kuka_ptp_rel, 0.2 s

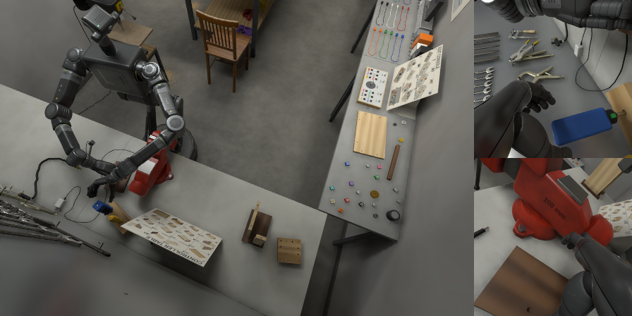R joints 72 6 -78 58 99 -62 -49, 508 94 72, -3 3 -100, -4 100 3, 96, tips 15 -34 109, 21 129 108, 4 129 108, -13 128 106, -30 120 89. L joints 76 43 -73 74 105 -32 -97, 682 187 222, 83 -6 -55, 4 100 -5, 72, tips 15 -3 124, 21 -90 125, 4 -90 125, -12 -91 121, -27 -92 108. Torso joints 374. Base. Camera 799 912 1380, -39 -11 -91, -26 96 -1

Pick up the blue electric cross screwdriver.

R: SET_thumb({thumb_x -0.8, thumb_y -0.8, thumb_z -1.5})
R: SET_ring({ring_x -0.4, ring_y 1.3, ring_z -0.5})
R: SET_little({little_x -1.4, little_y 2.4, little_z -3.0})
L: PTP_REL {A1 -0.10, A2 -0.16, A3 0.15, A4 -0.33, A5 0.16, A6 -0.10, A7 -0.35}
